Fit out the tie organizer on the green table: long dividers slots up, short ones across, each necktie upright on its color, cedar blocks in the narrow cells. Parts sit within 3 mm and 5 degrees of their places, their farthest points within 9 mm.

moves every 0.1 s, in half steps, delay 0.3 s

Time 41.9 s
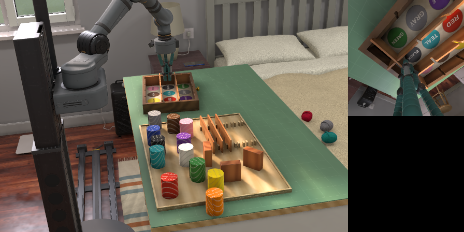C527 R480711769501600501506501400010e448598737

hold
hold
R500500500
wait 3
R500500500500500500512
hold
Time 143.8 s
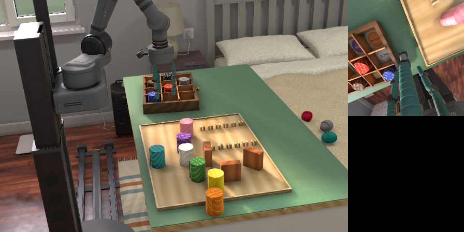C527 R479693676501600501543500410070e440576687

R525500398
R525502398500500500500
R527502398
R527502398e532520440
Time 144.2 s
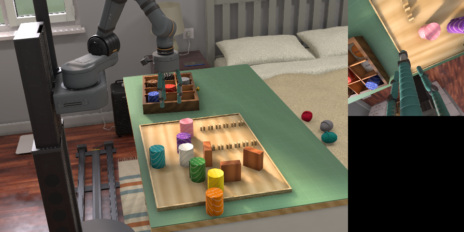C527 R485693653500600501543500410070e448578675

R525502398e528524441
R523504399
R526506400
R526506404
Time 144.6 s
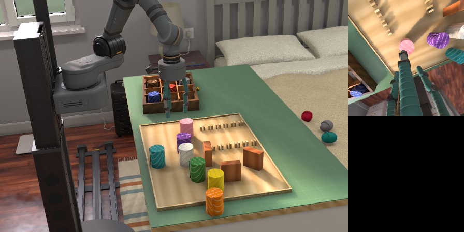C527 R490693631500600501543501410070e456582660

R523506415
R516508433
R511512457
R507514476
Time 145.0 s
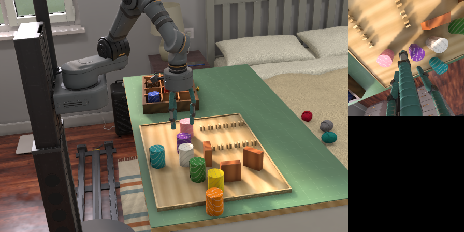C527 R495694610500600501543501410070e463587646

R504510491
hold
hold
hold
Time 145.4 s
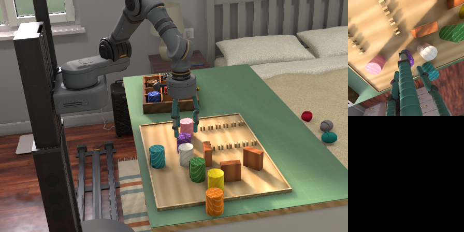C527 R497697603500600501543501410070e465590640

hold
R500516498
R501532496
R502536498
R502528500
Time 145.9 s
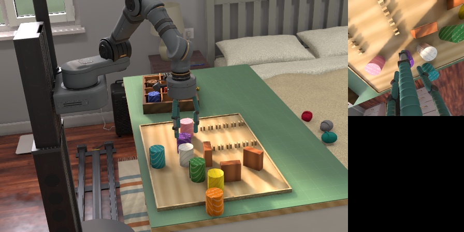C527 R497697603500600500543500410070e466590640

R500516500
R500504500
hold
R500500500498500500472
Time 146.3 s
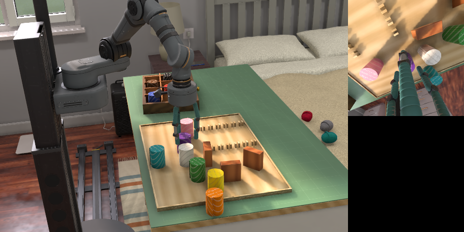C527 R497704603500600501543500410070e467594638

hold
R500500502500500500500
hold
hold
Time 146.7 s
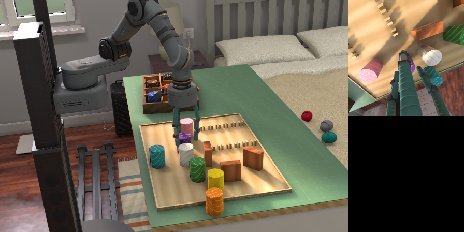C527 R497704603500600500543500410066e467593638

hold
hold
hold
hold
